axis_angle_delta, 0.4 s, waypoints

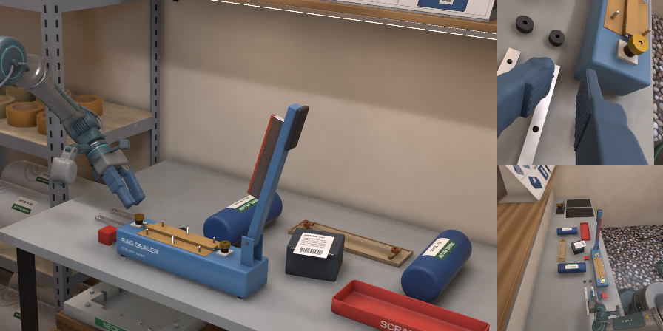R 519 -243 90, -31 -71 -63, -95 25 19, 26. Base. Camera -1103 -1044 854, 90 27 -34, 31 -95 4

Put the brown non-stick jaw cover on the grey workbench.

position: -8.6 -11.5 4.2; rotation: -0.70 -0.53 0.48 0.3
base: 0.0 0.0 0.0
